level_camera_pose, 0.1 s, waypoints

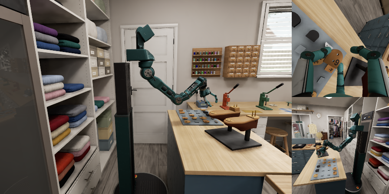R 588 353 1312, 53 83 -16, 15 -28 -95, 56, tips 0 -37 154, 34 20 153, -29 17 152. Base. Camera 1433, 0 21 98, 100 2 0
R647588578553583484515472405056t500500500i500500500m500500500 B500500500

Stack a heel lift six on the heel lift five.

R650583565553583482513472405043t500507499i500499500m511494497
